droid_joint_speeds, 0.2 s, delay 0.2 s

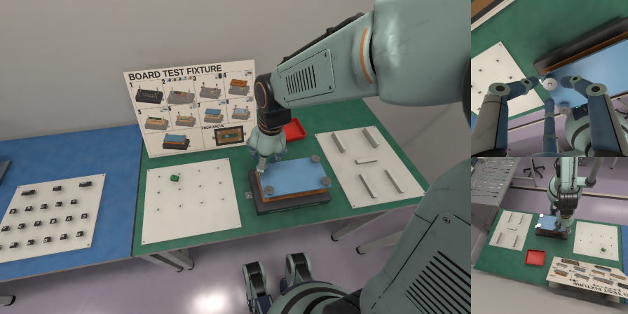R joints -9 3 120 -2 46 156, 358 60 136, -1 0 -100, -82 -57 0, 42, tips 0 -29 146, 25 15 147, -25 14 147. Torso joints 165. Base. Head -10 56. Camera 50 198 643, 55 -10 -83, -17 -98 0

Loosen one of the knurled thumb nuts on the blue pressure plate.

[0.01, 0.05, 0.06, 0.00, -0.11, -0.01, 0.70, 0.000, 0.000, 0.000, 0.000, 0.000, 0.000, 0.000, 0.000, 0.000, 0.000, 0.000, 0.000, 0.00, 0.00, 0.00]
